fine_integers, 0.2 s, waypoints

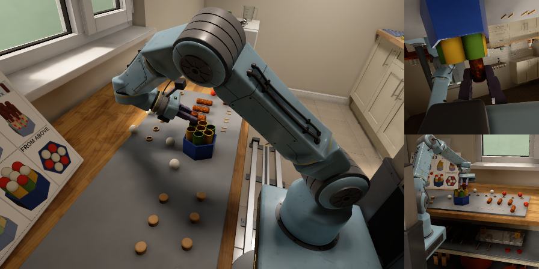R 430 -123 125, -87 -23 -43, 26 -97 1, 22. Base. Camera 291 450 495, 15 -80 -59, -97 -24 8
43001,-12304,12474,25192,3218,-15927,2189,0,0,0

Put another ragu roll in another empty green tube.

43008,-12312,11504,25197,3199,-15909,2158,1,-16,0
